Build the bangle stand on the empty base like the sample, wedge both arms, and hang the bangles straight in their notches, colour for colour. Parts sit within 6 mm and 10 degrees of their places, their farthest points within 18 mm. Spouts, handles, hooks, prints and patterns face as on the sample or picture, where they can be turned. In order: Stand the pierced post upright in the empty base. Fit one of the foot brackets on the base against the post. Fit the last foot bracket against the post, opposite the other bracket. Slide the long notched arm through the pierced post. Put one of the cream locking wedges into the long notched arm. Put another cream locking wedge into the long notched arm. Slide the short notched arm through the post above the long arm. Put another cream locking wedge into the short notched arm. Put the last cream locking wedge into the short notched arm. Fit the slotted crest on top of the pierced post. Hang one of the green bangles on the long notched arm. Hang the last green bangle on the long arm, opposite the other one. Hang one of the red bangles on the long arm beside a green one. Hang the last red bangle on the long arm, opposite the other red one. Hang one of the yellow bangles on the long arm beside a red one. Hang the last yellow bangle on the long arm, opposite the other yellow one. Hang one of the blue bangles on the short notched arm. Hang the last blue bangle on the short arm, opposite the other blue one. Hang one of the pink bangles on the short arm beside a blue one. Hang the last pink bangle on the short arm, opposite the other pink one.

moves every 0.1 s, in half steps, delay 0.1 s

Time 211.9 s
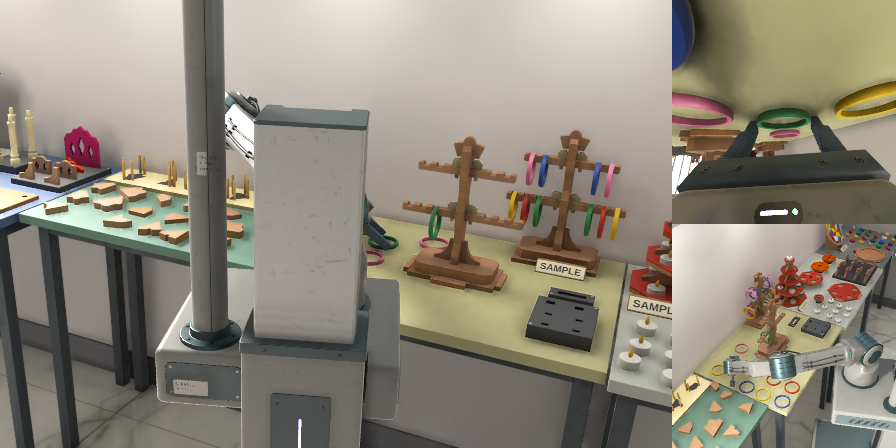C522 R536678664574567507491500600075e453591598

R495468492501504520500
R487466483502504526500
R480462473504506530500
R473456456504506534500
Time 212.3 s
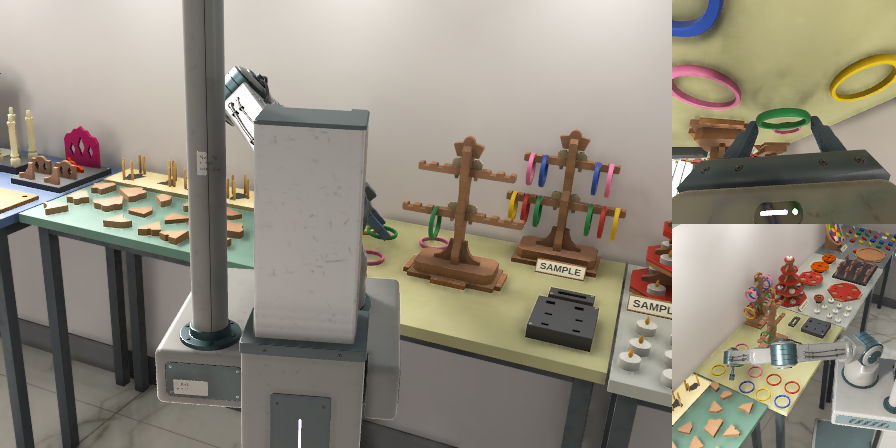C522 R535670662565575506493498600075e457578597

R470452442503506538500
R473452426503508538500
R480456416503508538500
R491464405503508538500
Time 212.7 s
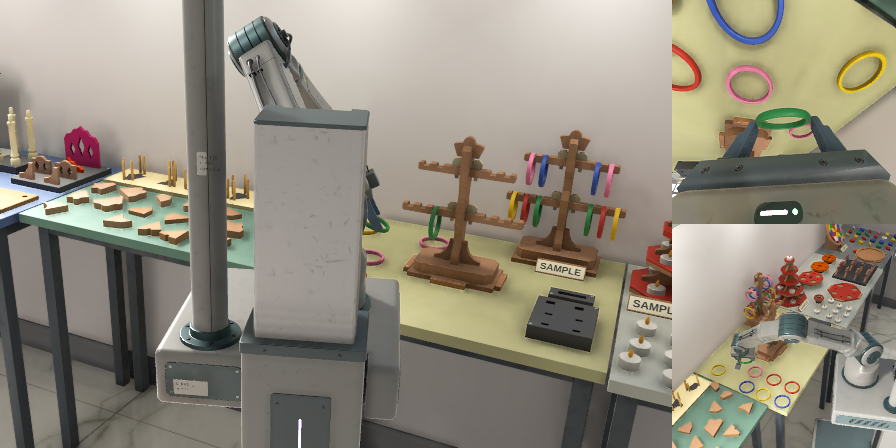C522 R529661650544590506499493600075e468553589

R505468400503508536500
R521476397502508534500
R533482400502506532500
R547490405504506530500
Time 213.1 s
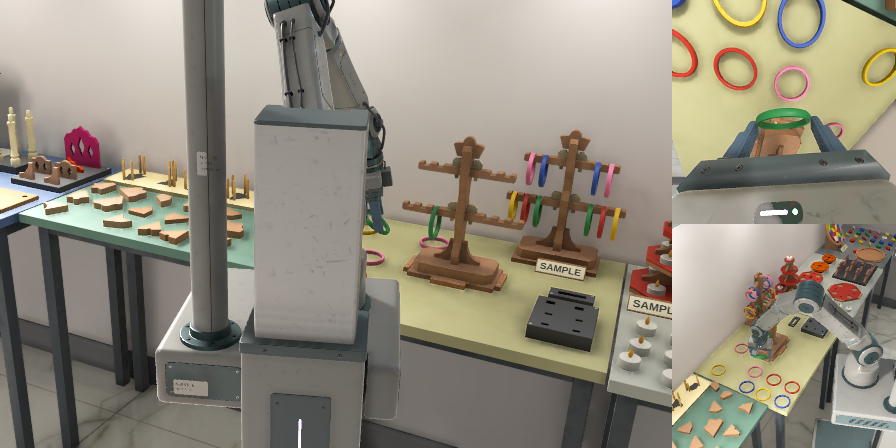C522 R530654630520598507506491599075e486533575

R556494410504506528500
R566498416504506526500
R574500423504506524500
R581504431504506522500
